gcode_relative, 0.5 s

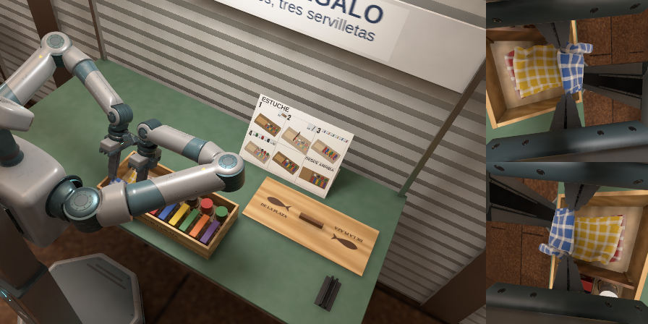R 335 -188 114, -38 0 -93, 93 -2 -38, 2. L 335 -57 115, -37 0 -93, -93 -4 37, 2. Base. Camera -308 -882 1390, 59 26 -77, 49 -87 8

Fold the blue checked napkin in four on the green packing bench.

T1 G91 G1 X31.3 Y-0.5 Z-22.6 A0.2 B-5.1 C0.0 S2.9
T2 G91 G1 X31.0 Y-0.2 Z-23.5 A0.1 B-5.3 C0.0 S2.8
